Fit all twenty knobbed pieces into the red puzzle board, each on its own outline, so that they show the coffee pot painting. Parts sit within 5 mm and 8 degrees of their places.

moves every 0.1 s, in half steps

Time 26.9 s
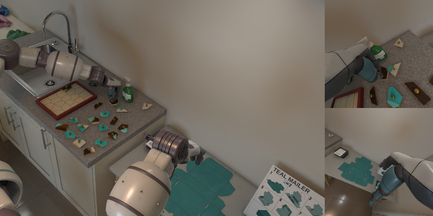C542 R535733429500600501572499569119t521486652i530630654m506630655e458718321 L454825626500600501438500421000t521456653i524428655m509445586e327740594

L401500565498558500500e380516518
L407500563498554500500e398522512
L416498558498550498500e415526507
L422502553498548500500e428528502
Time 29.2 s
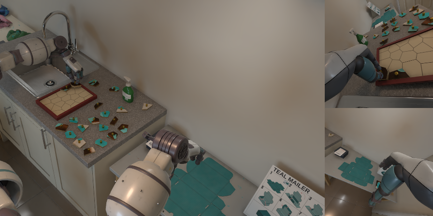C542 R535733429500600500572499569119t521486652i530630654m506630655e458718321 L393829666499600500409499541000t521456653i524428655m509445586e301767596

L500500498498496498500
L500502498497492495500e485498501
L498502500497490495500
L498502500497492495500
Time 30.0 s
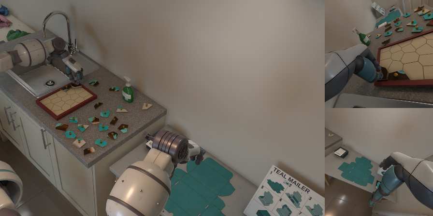C542 R536733429500600500572499569119t521486652i530630654m506630655e458718321 L393831666503600497407504536000t521456653i524428655m509445586e298767596

L497508504
L497506505
L497506504
hold
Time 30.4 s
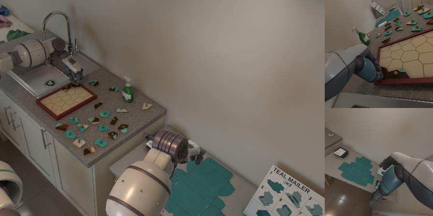C542 R535733429500600500572499569119t521486652i530630654m506630655e458718321 L393832667503600497407504536000t521456653i524428655m509445586e299768596

L500502500
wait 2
L500502500t501498499i500502499
Lt500501500i500501500
Li500499500
Lt500501500i500499500
Lt500501500i500499500
Lt500502500i500498500
L500494500t500506500i499495500
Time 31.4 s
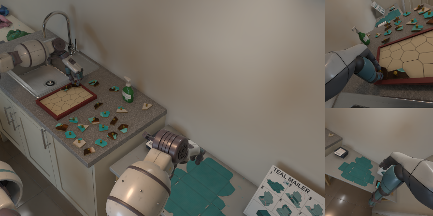C542 R535733429500600500572499569119t521486652i530630654m506630655e458718321 L393832667503600497407503536002t521458653i524426655m509445586e299768596

L500484498t500510500i499492500m500500503
L510470492500502500500t500509500i499493500
L521464478500506500500t500504500
L544470454502512500500m500500503
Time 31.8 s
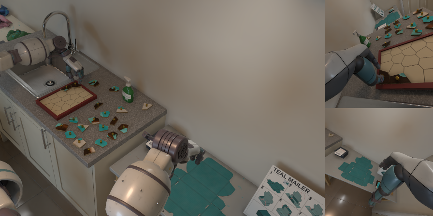C542 R535733429500600500572499569119t521486652i530630654m506630655e458718321 L396827663503600497408503538015t521467653i523418655m509445588e298766596

L562486435502514500500e510490502
L575496426500516502500m500500503e522494501
L575500424500518502500m500500502e527498499
L573504423500518500500m500500502e532504503
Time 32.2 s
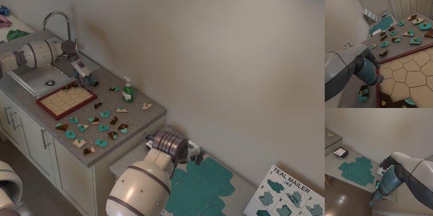C542 R536734429500600500572500569119t521486652i530630654m506630655e458718321 L411826648501600498413502550014t521466653i523418655m509445592e302765596

L575498426500518500500e535502499
L573498425500518500500e541502498
L573500423500518500500e544502497
L573500425500516500500e546502497
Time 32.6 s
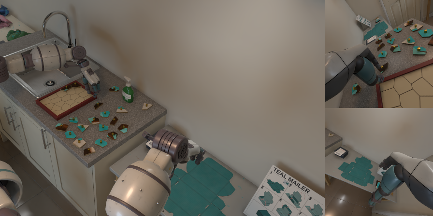C542 R535733429501600500572499569119t521486652i530630654m506630655e458717321 L426826632501600499420501560014t521466653i523418655m509445593e310765596

L573502423500516500500e548504496
L573502425500516500500e554502495
L573498423500518500500e559502492
L573500423500518500500e563502491
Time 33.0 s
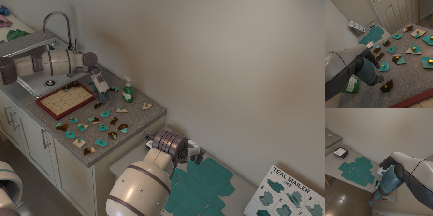C542 R535733429500600500572500569119t521486652i530630654m506630655e458717321 L441826616500600499428500570014t521466653i523418655m509445593e321766595

L573502423500518500500e564502489
L573502425502518500500e566502485
L570506427502516500500e567504483
L560516439500514500500e559510482
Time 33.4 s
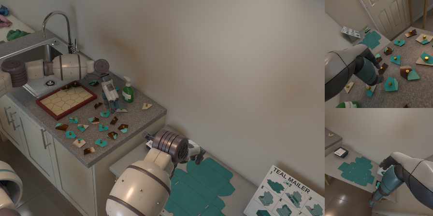C542 R535733429501600500572499569119t521486652i530630654m506630655e458717321 L456826600499600500437499578014t521466653i523418655m509445593e335766591

L543532452500510500500e546516485
L526532473500506500500
L511526488
L502518498
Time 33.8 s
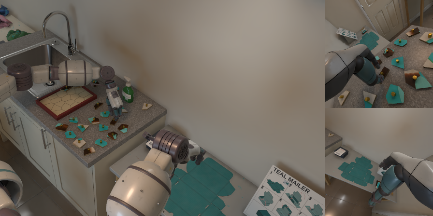C542 R536733429500600500572499569119t521486652i530630654m506630655e458718321 L460833595499600500441499580014t521466653i523418655m509445593e342769589

L500510500
hold
hold
L500500498
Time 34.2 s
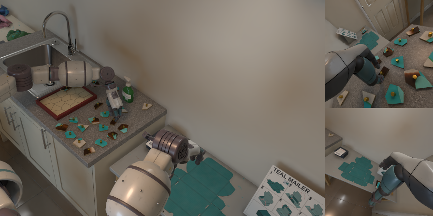C542 R535733429500600500572499569119t521486652i530630654m506630655e458718321 L460833595499600500440499580014t521466653i523418655m509445593e342770589

hold
hold
hold
L502506500t500496500i500506500
L502512502t500495500i500507500
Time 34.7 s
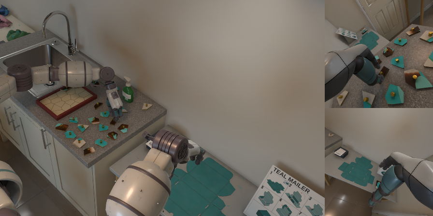C542 R535733429500600500572499569119t521486652i530630654m506630655e458718321 L461834595499600500440499580011t521465653i523420656m509445593e342770589

L502516500t500495500i501507500
L502516500t500495500i501507500
L500514500t500496500i501507500
L500510502t500496500i501507500
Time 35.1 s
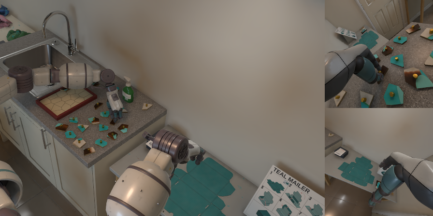C542 R535733429500600500572499569119t521486652i530630654m506630655e458718321 L461837595499600500441499580001t521459653i524429656m509445593e343772588

Lt500495500i501507499
Lt500497499i501505498
Lm500500497
Li501505498m500501496
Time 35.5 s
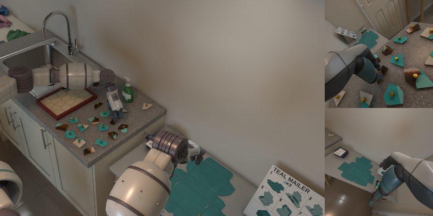C542 R535733429500600500572499569119t521486652i530630654m506630655e458718321 L461837595499600500440499580001t521459653i525430655m509445591e343772588

hold
Lm500500496
L500494500
L500484502
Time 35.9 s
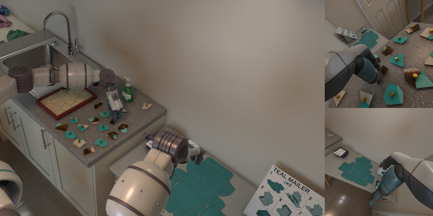C542 R535733429500600500572499569119t521486652i530630654m506630655e458718321 L461837595499600500440499580001t521459653i525431655m509446587e343772588

L497462504500496500500
L493446507500486500500e474466515
L480444518500464500500
L467456532500444500500
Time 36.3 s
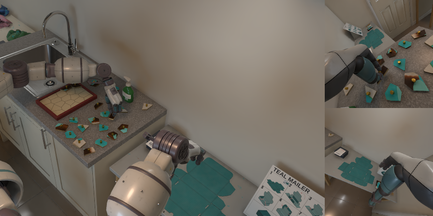C542 R536734429500600500572499569119t521486652i530630654m506630655e458718321 L458827598499600501427499568001t521459653i525431655m509446586e337767591

L459474541498432500500
L457490540498430498500e402472521
L459500541500430498500e409468516
L461498539500430498500e420464512
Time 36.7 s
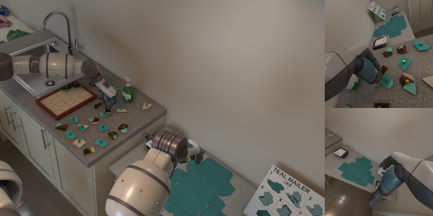C542 R535733430500600500572499569119t521486652i530630654m506630655e458718321 L450825607499600500403499524001t521459653i525431655m509446586e317760596

L460502537500430500500t501496499i500503499m500500499e431466508
L460498537500430498500e442464504
L459500539500430498500
L461500539500430500500
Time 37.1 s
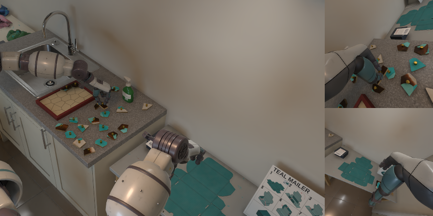C542 R535733429500600500572499569119t521486652i530630654m506630655e458717321 L441825615500600499403500474000t521459653i524430655m509446585e304753597

L461504539500430500500
L461500539502430500500e482488500
L461500539502430502500e490490500
L461498539502430502500e502494500
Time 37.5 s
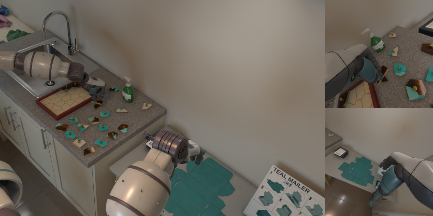C542 R535733429500600500572499569119t521486652i530630654m506630655e458718321 L433825623500600499428499430000t521459653i524430655m509446585e300751597

L461500539502430502500e504498501
L461502541502430502500e514498501
L461502541502428502500e522498501
L461500541502428502500e529498500
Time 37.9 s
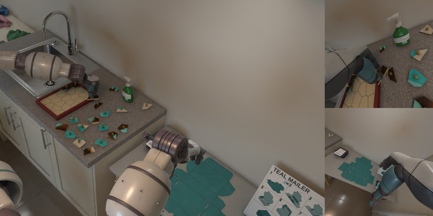C542 R535733429501600500572499569119t521486652i530630654m506630655e458718321 L425824631501600500472500404000t521459653i524430655m509446585e301751597

L459504539500430502500e531500500
L462504537499432504500e537502499
L467508532499440504500e537506499
L474514525501452504500e533508499
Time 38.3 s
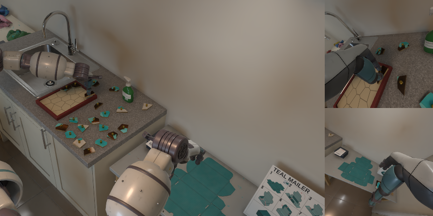C542 R535733429501600500572499569119t521486652i530630654m506630655e458718321 L418825639502600500517499401000t521459653i524430655m509446585e307751597

L482522517501468504500
L490522510500482502500
L495516503500492502500
L498510500
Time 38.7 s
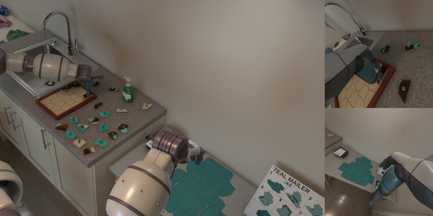C542 R535733429500600500572499569119t521486652i530630654m506630655e458718321 L416829641500600500528500404000t521459653i524430655m509446585e310754597

hold
hold
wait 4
L502502502
L502502502502500500500
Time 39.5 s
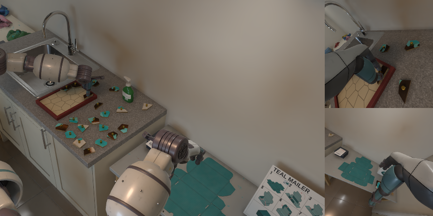C542 R535733429500600500572499569119t521486652i530630654m506630655e458718321 L416830641500600500528500404000t521459653i524430655m509446585e311754597

L502502502
L500502502
L500504502
L500506500
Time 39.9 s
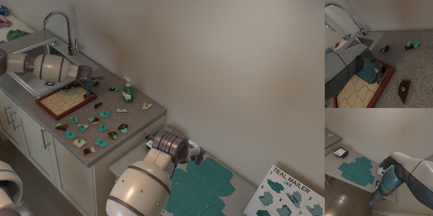C542 R535733429500600500572499569119t521486652i530630654m506630655e458718321 L416830641500600501528501404000t521459653i524430655m509446585e311754597

L500508500
L500508500
L504508501
L504506499
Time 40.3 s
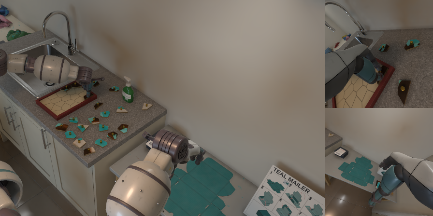C542 R535733429500600500572499569119t521486652i530630654m506630655e458718321 L416832641500600501528501404000t521459653i524430655m509446585e311755597

L504504499
L500502500
L500502500
L500504500
hold
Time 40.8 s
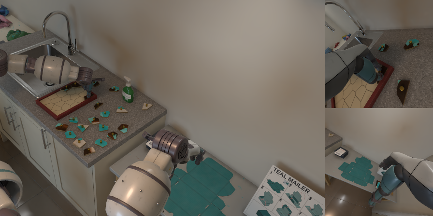C542 R535733429500600500572499569119t521486652i530630654m506630655e458718321 L416832641500600501528501404000t521459653i524430655m509446585e312755596

hold
L500500500
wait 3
L500502500t501498499i500502499
Lt500499500i500501500
Lt500501500i500499500
hold
L502504500t500501500i500499500
L502502500t500502500i500498500
L500496500t500504500i499495500
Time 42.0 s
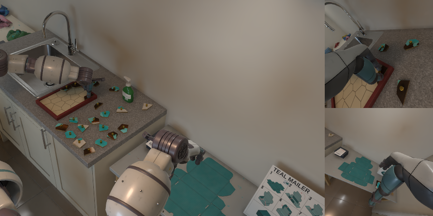C542 R535733429500600500572499569119t521486652i530630654m506630655e458718321 L417832641500600501528501404003t521460653i524429655m509446585e312756596

L500486498t500507500i498488499m500500503
L496470491500508500500t500507500i498488499m500501504
L489462475500520500500t500504500i499493500m500501504
L479470453500540500500t501501500m500500503
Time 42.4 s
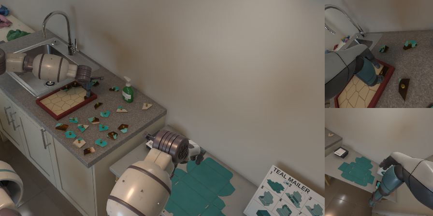C542 R536734430500600500572499569119t521486652i530630654m506630655e458718321 L416827639500600501522501402015t521467653i523417654m509446589e308753597

L471486433500556500500t500499500m500500503e408486499
L464496425500564500500i500501500e397488495
L465500423498566500500t500499500m500499502e398494491
L467500424496566499500e398498487
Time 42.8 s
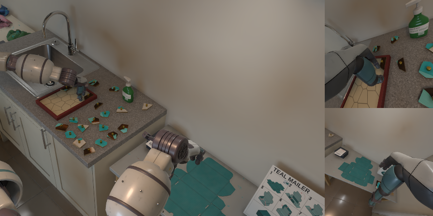C542 R535733429500600501572499569119t521486652i530630654m506630655e458718321 L409825624500600502479502402014t521467653i523417655m509446592e289751596

L467502424496566499500e403500484
L469498424498566500500e408500481
L467500422498566500500e417502479
L467500424496566499500e421498478
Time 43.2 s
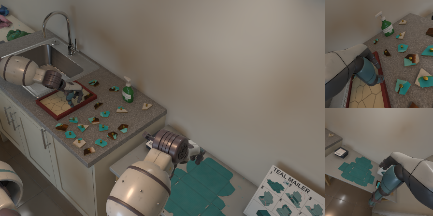C542 R535733429500600501572499569119t521486652i530630654m506630655e458718321 L402826608500600501436501423014t521466653i523417655m509445593e270751593

L467502424496566499500
L469500424498566500500
L469498424498566500500
L467502424496566499500
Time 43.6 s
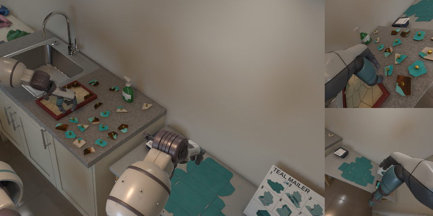C542 R535733429500600501572499569119t521486652i530630654m506630655e458718321 L395826592500600501408500461014t521466653i523417655m509445593e257752588

L468506426496564499500
L474518437498556502500e475498491
L480530451498544502500e489498496
L488536469498528502500
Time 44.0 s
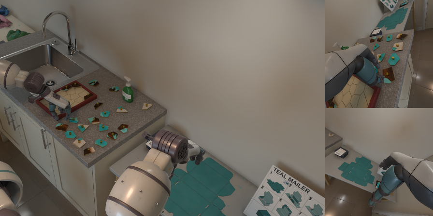C542 R535733429500600500572499569119t521486652i530630654m506630655e458718321 L389829579500600501400500500014t521466653i523417655m509445593e252752586

L495532485498514500500
L497524495
L500510500
hold
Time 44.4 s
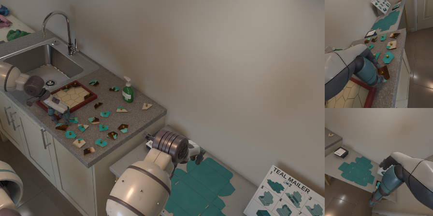C542 R535733429500600500572499569119t521486652i530630654m506630655e458718321 L388834577500600500400500506014t521466653i523417655m509445593e252753586

hold
hold
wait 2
L500506500500500502500t500497500i500504500
L500512500t500495500i501505500
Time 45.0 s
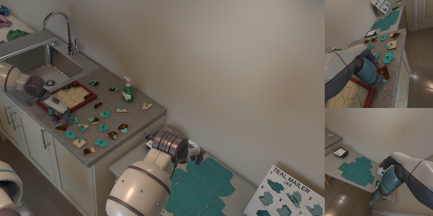C542 R535733429500600500572499569119t521486652i530630654m506630655e458718321 L389834577499600500400499506013t521466653i523418655m509445593e252753586

L500518500i501505500
L500518500t500496500i501505500
L500514500t500496500i500505500
L500508500t500496500i500505500
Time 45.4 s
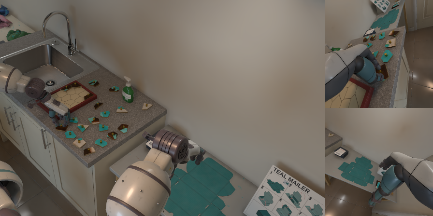C542 R535733429500600500572499569119t521486652i530630654m506630655e458718321 L389838577499600500400499506005t522460653i524425655m509445593e253754586

L500504500t500496500i501505500
Lt500496500i501505500
Lt500496500i500501500
Lt500498499i500503499m500500499
Lt500497499i500504499m500500497
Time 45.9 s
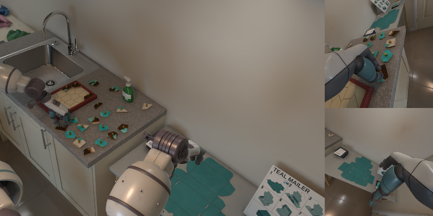C542 R535733429500600500572499569119t521486652i530630654m506630655e458718321 L389838577499600500400499506000t522457653i524428655m509445592e253754586

Lt500496499i501506499m500501496
L500496500m500500496
L500486500m500500496
L501464504500498500500
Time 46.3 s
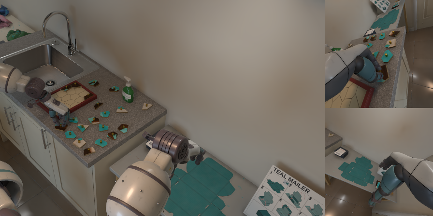C542 R535733429500600500572499569119t521486652i530630654m506630655e458718321 L389836577499600500400499506000t521457654i524429656m509445587e253754586

L503446513500494500500
L510442541500484500500
L519452567500472500500e509482504
L525474589498464500500e521486508
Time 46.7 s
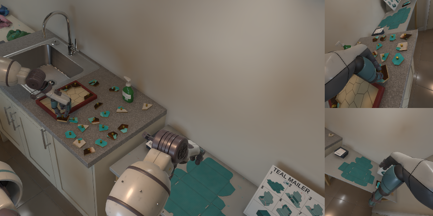C542 R535733429501600500572499569119t521486652i530630654m506630655e458718321 L391825587499600499400499491000t521457654i524429656m509446586e253752586

L528490600500458500500e528492512
L528502602500456500500e532498515
L530502602502458500500e538496516
L528502602502458500500e540498516
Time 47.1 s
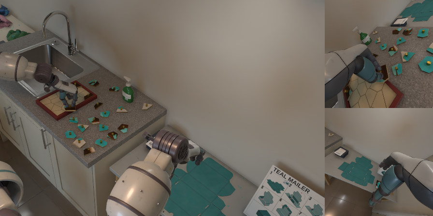C542 R535733429500600500572499569119t521486652i530630654m506630655e458719321 L398825608499600498408499461000t521457654i524429656m509446586e259751589

L530496602502456500500e548496516
L526504599502456500500e550500516
L530498602504456499500e554496515
L526508601504458501500e560500516
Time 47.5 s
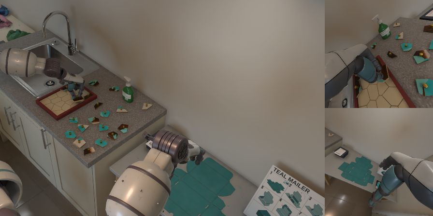C542 R535734429500600500572500569119t521486652i530630654m506630655e458717321 L403825629500600498424499434000t521457654i524429656m509446586e270750592

L528502600504458501500e562500517
L525510587502464500500e558502514
L520516570502470500500
L513514546504480499500
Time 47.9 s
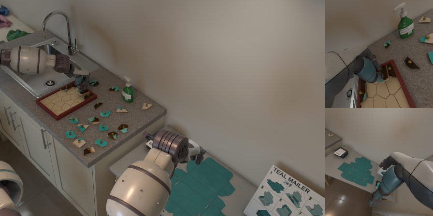C542 R536733429501600500572499569119t521486652i530630654m506630655e458718321 L409826646500600498443499418000t521457653i524429656m509446586e282750595

L504526519504490501500
L501520506t502496499m500500499
L502510500
L500504500
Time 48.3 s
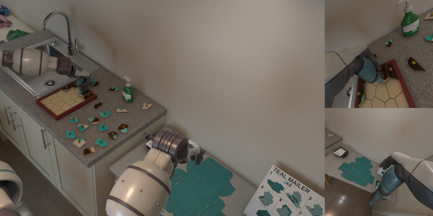C542 R535733429501600500572499569119t521486652i530630654m506630655e458718321 L409830648500600500445500417000t522457654i524429656m509446585e284751596

hold
hold
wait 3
L498500500502500498500
L498498502503500496500
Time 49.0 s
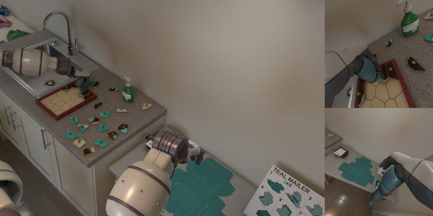C542 R535733429500600500572499569119t521486652i530630654m506630655e458718321 L409830648500600501444501417000t522457654i524429656m509446585e284752595

L496498501503500496500
L498500502
L498504500
L500508500
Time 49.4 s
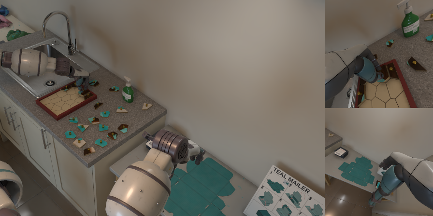C542 R535733429500600500572499569119t521486652i530630654m506630655e458718321 L408830648502600502445502417000t522457654i524429656m509446585e283752595

L500510500
L502510500
L504506499
L504506499
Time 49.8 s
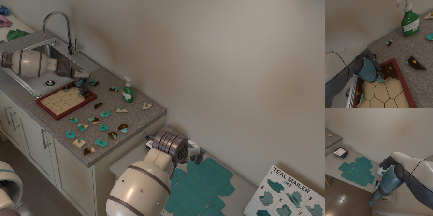C542 R535733429500600500572499569119t521486652i530630654m506630655e458718321 L409832648502600502445502417000t522457654i524429656m509446585e283753595

L504504499
L502504500
hold
L500502500
